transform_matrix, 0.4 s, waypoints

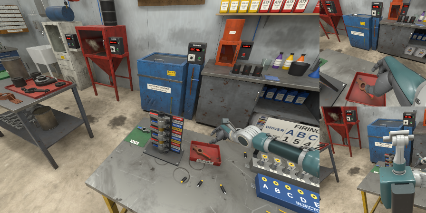R 687 -286 952, 21 51 -83, 93 -37 1, 29, tips 15 16 125, 15 77 126, 6 43 74, -10 40 66, -21 39 59. Base. Camera 143 -6 1509, 84 0 -55, 0 -100 0
matrix: 0.307 0.927 0.215 0.687 0.774 -0.374 0.512 -0.286 0.555 0.009 -0.832 0.952; gripper: 0.029; thumb: 0.015 0.016 0.125; index: 0.015 0.077 0.126; middle: 0.006 0.043 0.074; ring: -0.010 0.040 0.066; little: -0.021 0.039 0.059
base: 0.000 0.000 0.000

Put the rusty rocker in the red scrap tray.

matrix: 0.306 0.928 0.213 0.685 0.773 -0.373 0.513 -0.290 0.556 0.007 -0.831 0.960; index: 0.016 0.077 0.126; middle: 0.006 0.044 0.074; little: -0.021 0.040 0.058
base: 0.000 0.001 0.000
